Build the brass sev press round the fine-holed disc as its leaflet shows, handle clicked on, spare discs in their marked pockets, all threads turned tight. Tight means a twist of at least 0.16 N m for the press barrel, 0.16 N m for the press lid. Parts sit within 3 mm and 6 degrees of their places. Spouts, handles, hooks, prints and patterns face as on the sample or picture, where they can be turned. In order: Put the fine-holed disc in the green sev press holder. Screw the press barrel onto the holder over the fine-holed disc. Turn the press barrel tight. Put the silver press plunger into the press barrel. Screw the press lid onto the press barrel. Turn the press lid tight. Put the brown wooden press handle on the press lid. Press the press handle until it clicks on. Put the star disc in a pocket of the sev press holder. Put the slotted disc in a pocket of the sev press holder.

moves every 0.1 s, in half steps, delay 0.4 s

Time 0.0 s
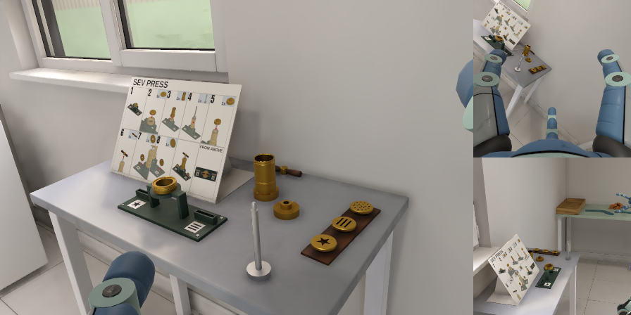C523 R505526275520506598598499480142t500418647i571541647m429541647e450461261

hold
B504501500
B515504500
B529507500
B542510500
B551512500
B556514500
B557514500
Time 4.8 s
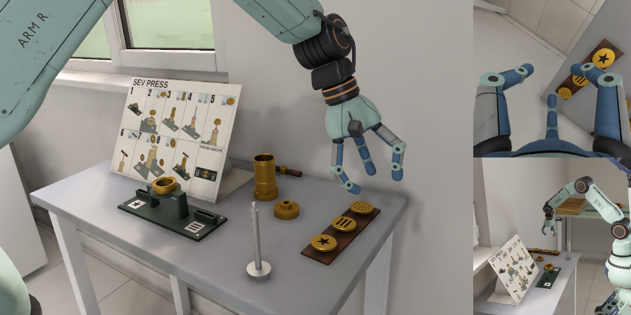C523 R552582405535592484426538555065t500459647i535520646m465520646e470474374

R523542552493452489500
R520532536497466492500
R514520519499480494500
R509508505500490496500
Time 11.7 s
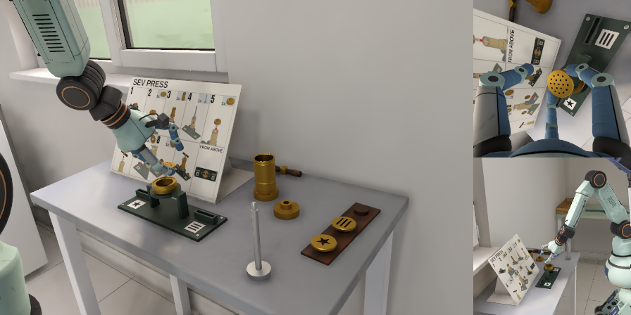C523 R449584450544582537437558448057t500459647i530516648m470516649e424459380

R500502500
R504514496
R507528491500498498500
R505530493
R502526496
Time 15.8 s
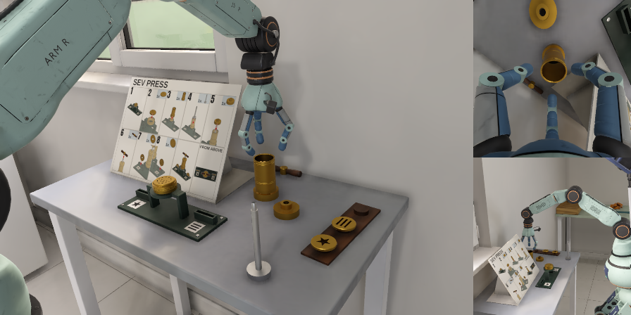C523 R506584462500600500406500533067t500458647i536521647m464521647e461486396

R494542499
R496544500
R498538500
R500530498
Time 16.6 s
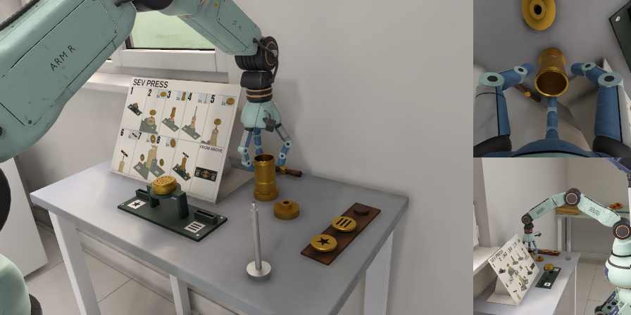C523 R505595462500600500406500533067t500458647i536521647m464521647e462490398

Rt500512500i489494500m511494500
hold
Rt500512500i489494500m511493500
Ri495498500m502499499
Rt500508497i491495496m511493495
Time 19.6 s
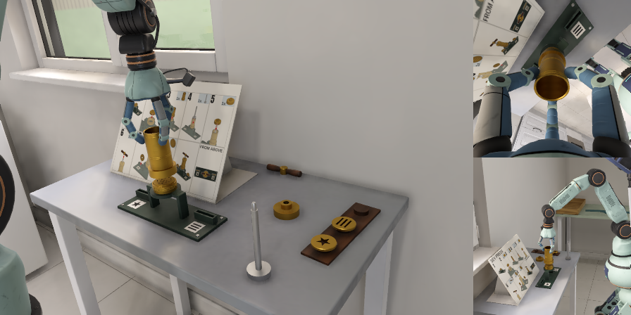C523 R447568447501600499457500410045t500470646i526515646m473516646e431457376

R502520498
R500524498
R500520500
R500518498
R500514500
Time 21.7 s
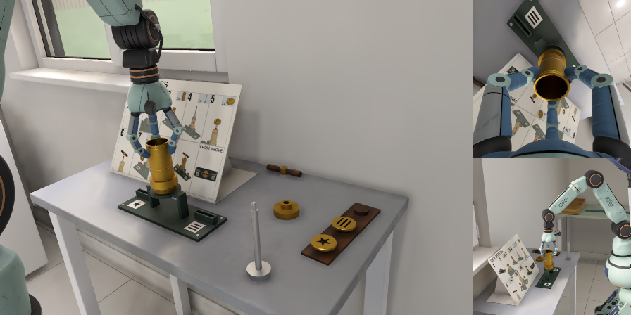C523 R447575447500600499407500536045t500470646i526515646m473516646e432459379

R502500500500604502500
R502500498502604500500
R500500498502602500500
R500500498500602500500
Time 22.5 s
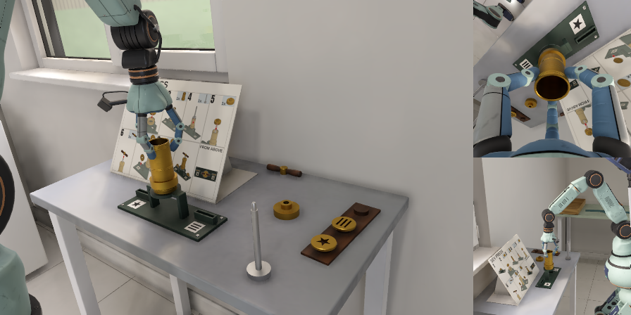C523 R446575447501600500533500594045t500470646i526515646m473516646e432459379

R500500498500602502500
R500500496502604500500
R500500496502604500500
R500500498500604500500
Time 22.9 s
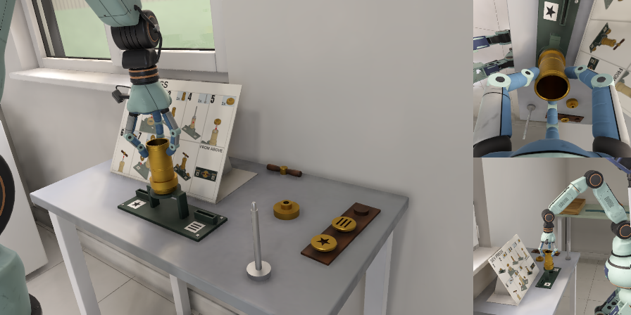C523 R447576447501600500589500545045t500470646i526515646m473516646e432460379

R500500498500602500500
R498500498500602500500
R498500498502604500500
R498500498502600500500
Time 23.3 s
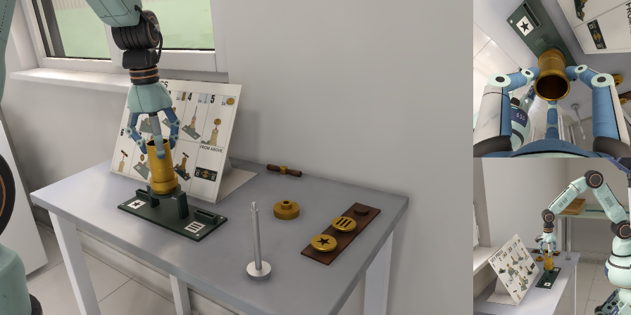C523 R447576447500600500595500470045t500470646i527515646m474516646e432460379

R498500498500586500500
R498500498500568500500m524482487
R498500498500538500500
R498500498500512500500
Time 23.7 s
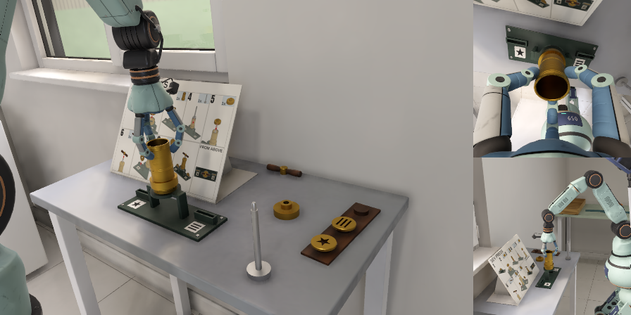C523 R447576447500600499548499412045t500470646i527515646m474516646e432460379

hold
hold
R498502498t500511496i487493495m513490495
Rt500501500i499500500m501500500
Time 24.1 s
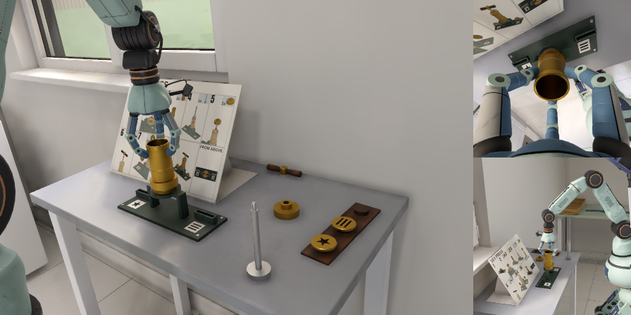C523 R447576447500600499500499400045t500469646i527515646m474516646e432460379

Rt500498500i502501500m498501500
Rt500497500i503502500m496502500
Rt500494500i505504500m494503500
Rt500494500i505504500
Rt500496500
Rt500499500
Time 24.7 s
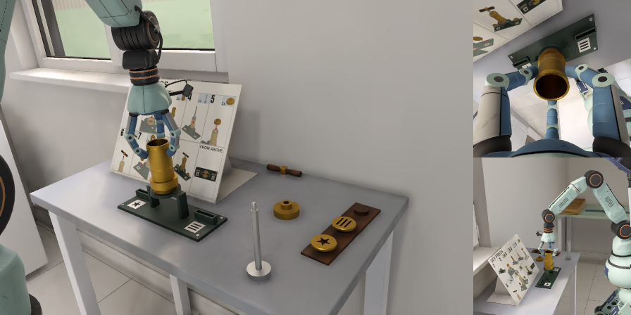C523 R447576447500600499499499400050t500466646i529515646m472517646e432460379

R500500502500486500500
R500500502500462500500
R500500500500436500500
R500500500500414500500
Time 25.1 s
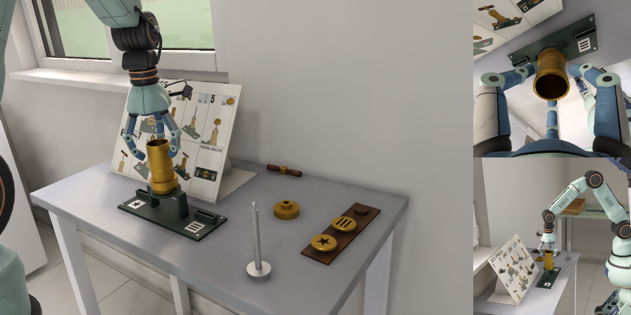C523 R447576447501600499500499400062t500461646i534519646m467519646e432460379

R500500500500400500500
R500500500500396500500
R502500500498396498500
R502500500498396498500
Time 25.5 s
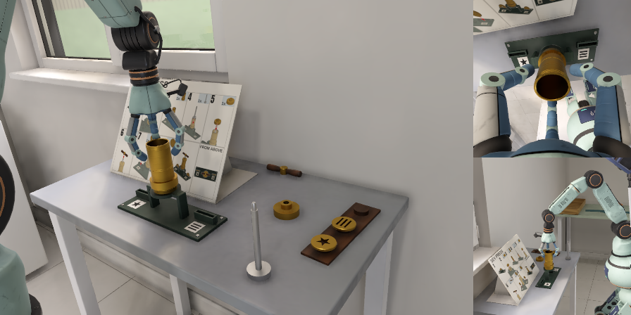C523 R447576447500600500534499406062t500461646i534519646m467519646e432460380

R500500500500398500500
R500500500500398500500
R500500500500396500500
R500500500498396500500
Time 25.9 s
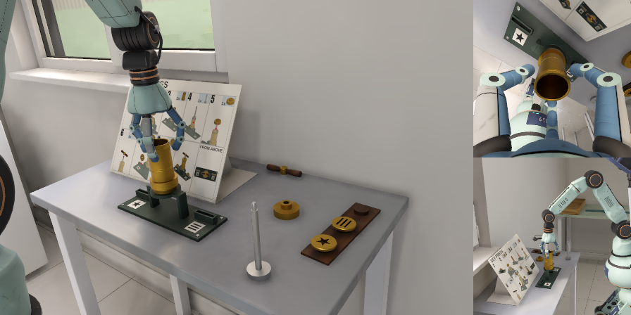C523 R447576447501600499590499457062t500461646i534519646m467519646e432460380

R500500500498396500500
R500500500500396500500
R500500500500398498500
R500500500500398498500
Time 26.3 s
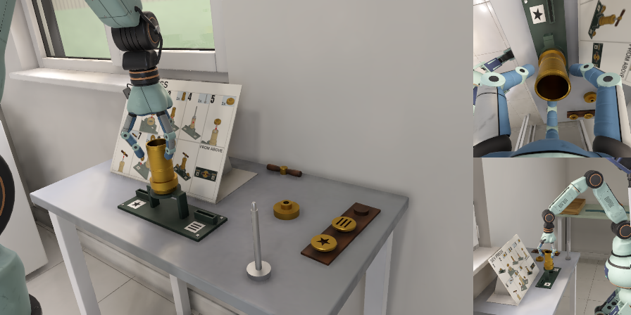C523 R447576447500600500595500532062t500461646i534519646m467519646e432460379

R498500500498396500500
R500500500498396500500
R500500500500396500500
R500500500500396500500
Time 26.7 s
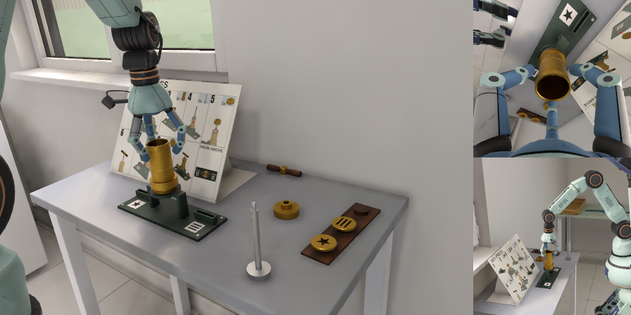C523 R447576447501600500546500589062t500461646i534519646m467519646e432460379

R500500500500396498500
R500500500500396498500
R500500500498396498500
R500500500498396500500
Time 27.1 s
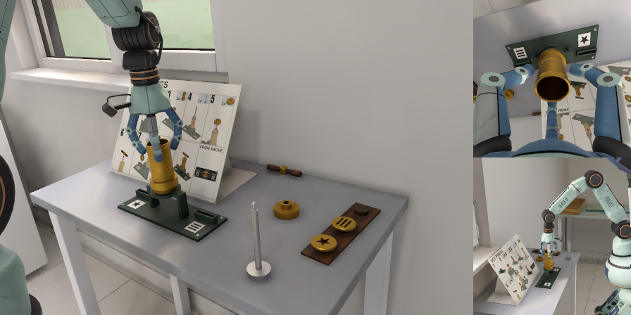C523 R447576447500600500470500595062t500461646i534519646m467519646e432460379

R500500500500396500500
R500500500500398500500
R500500500500396498500
R500500500500398498500
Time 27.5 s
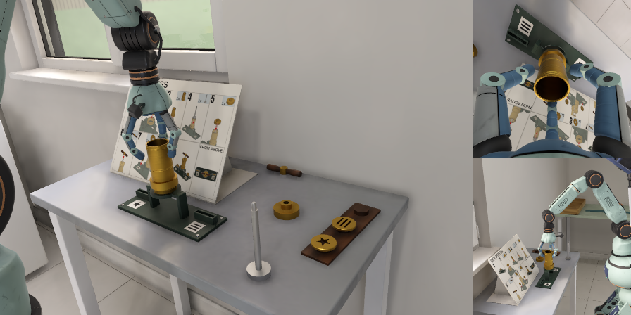C523 R447576447501600499412501547062t500461646i534519646m467519646e432460379

R500500500498396498500
R500500500498396500500
R500500500500406500500
R500500500500422500500
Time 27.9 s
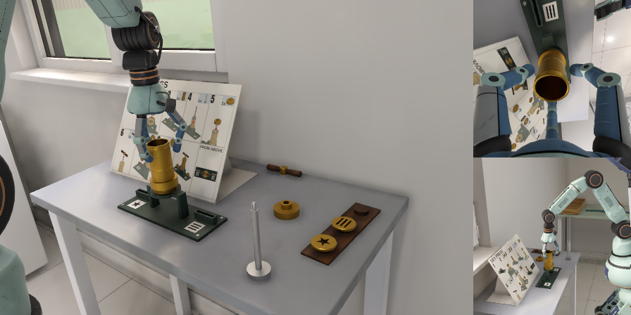C523 R447576447500600500404500472062t500461646i534519646m467519646e432460379

R500500500500448500500
R500500500500476500500
hold
hold
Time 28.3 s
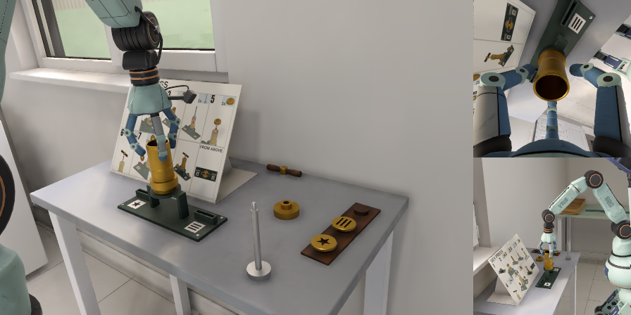C523 R447576447500600500446500416062t500461646i534519646m467519646e432460379

R500500500500500500500t500505500i495498500m505497500
Rt500512500i490495500m510494500
Ri490494500m510494500
Rt500508500i490494500m509494500
Rt500504498i496498498m505497498
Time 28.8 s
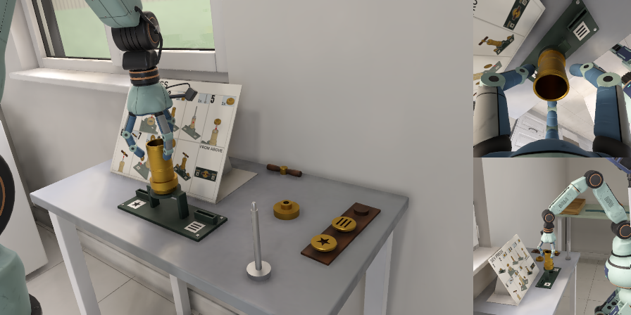C523 R447576447500600500461500408062t500461646i534519646m467519646e432460379

Rt500513495i486492494m515491493
Rt500521490i477486487m525485486
Rt500523491i475485487m526484486
R500500500500504500500
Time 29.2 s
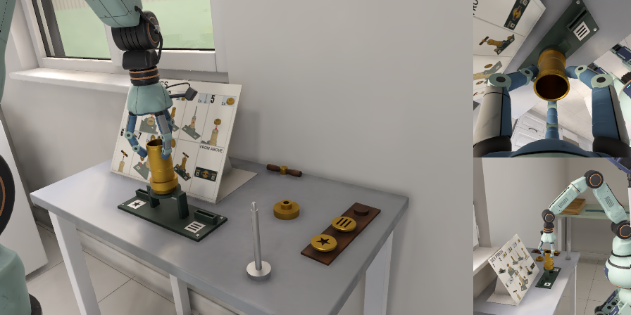C523 R447576447500600500461500408047t500468648i527516647m473516648e432460379

R500500500500526500500i476486488
R500500500500552500500
R500500500500578500500
R500500500500596500500
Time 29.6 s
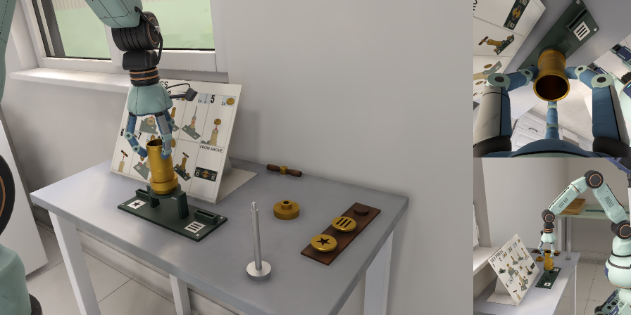C523 R447576447500600500461500408045t500469646i526515646m474516646e432460380

R500500500502602500500
R500500498502604500500
R500500498500604502500
R502500498500604502500
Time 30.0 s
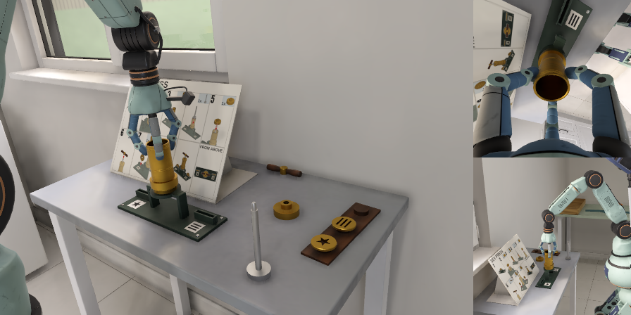C523 R447576447500600499425500434045t500469646i526515646m474516646e432460380

R502500498500602500500
R500500498500604500500m525483487
R500500498500604500500
R500500498502604502500
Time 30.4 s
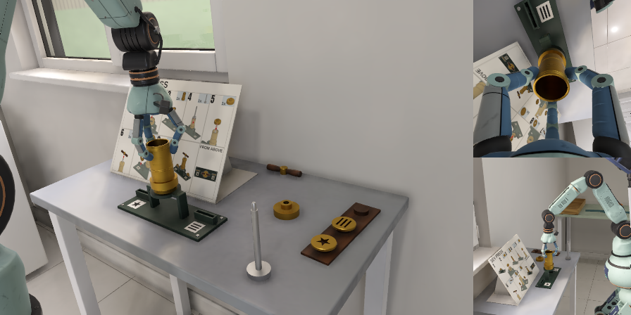C523 R447576447500600499400500505045t500469646i526516646m474516646e432460380

R500500498502604502500
R500500498500604500500
R500500498500604500500
R500500498502604500500t500521492i477484488m525482486
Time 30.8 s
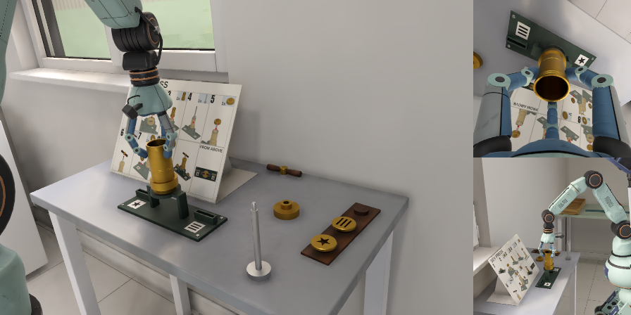C523 R447576447501600499432501573045t500469646i526516646m474516646e432460380

R500500498502604502500
R500500498500604502500
R500500498500604500500
R500500498502604500500
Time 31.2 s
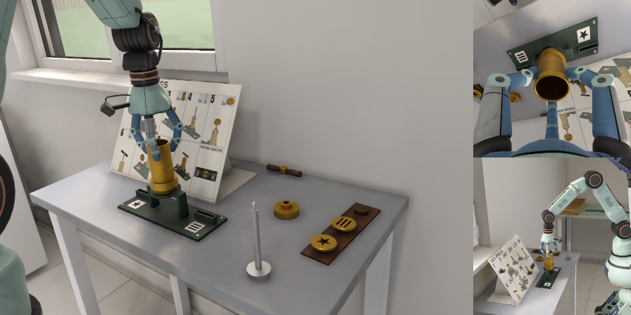C523 R447577447501600499503501600045t500469646i526516646m474516646e432460380

R500500498502602500500
R500500498500604500500
R498500498500604500500
R498500498502604500500
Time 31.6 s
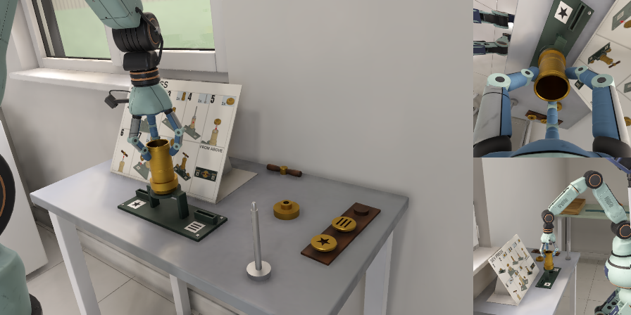C523 R447577447501600499572500570045t500469646i526516646m474516646e432460380

R498500498502604500500
R498500498502604500500
R500500498502604500500
R500500498500602500500
